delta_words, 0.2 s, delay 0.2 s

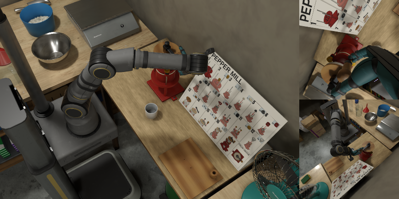R 124 885 837, -29 20 94, 6 98 -19, 79, tips 12 -7 104, 18 85 106, 3 85 105. Base. Camera 1183, 0 81 58, 100 0 0

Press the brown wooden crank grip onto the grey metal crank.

R left 1 down 2 away 3 tipaway 11 tipleft 4 close 1t500500500i500500500m500500500 B500500500
